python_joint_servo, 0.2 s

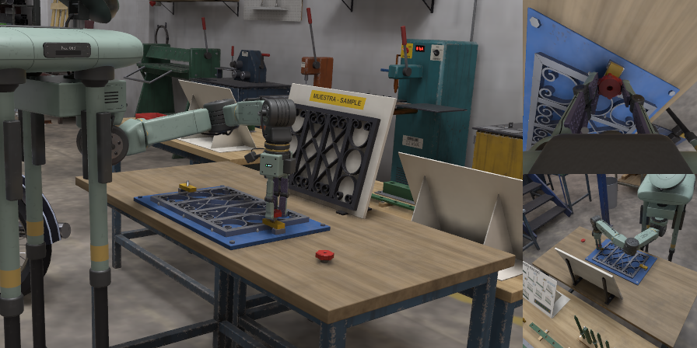R joints 15 99 79 104 -101 -98 -43, 408 -449 909, 0 0 -100, -98 -21 0, 37. Torso joints 618. Base. Camera -885 -1420 1359, 77 60 -22, 63 -78 4
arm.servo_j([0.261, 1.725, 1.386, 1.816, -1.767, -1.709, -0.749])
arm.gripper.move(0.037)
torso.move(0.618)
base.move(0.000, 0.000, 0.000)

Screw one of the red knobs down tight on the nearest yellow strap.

arm.servo_j([0.271, 1.691, 1.363, 1.818, -1.735, -1.746, -0.305])
arm.gripper.move(0.028)
